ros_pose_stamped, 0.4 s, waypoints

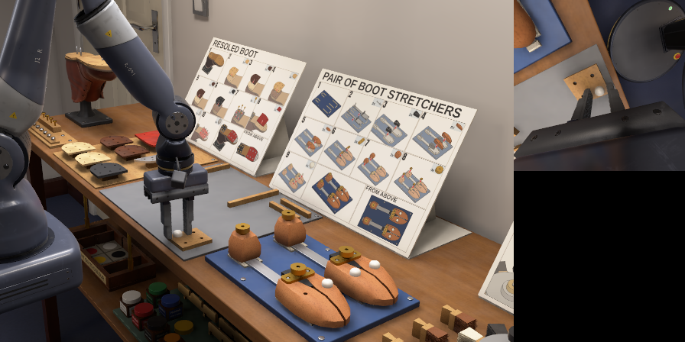R 341 -121 23, 0 0 -100, -98 19 0, 29. Base. Camera -248 -1079 577, 59 72 -36, 78 -63 2
pose: {position: {x: 0.3415, y: -0.1206, z: 0.0234}, orientation: {x: -0.635, y: 0.772, z: -0.002, w: 0.001}}
gripper: {position: 0.0292}
base: {forward: 0.0000, left: 0.0000, turn_left: 0.000}

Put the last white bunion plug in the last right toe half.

pose: {position: {x: 0.3411, y: -0.1212, z: 0.0241}, orientation: {x: -0.635, y: 0.772, z: -0.002, w: 0.001}}
gripper: {position: 0.0002}
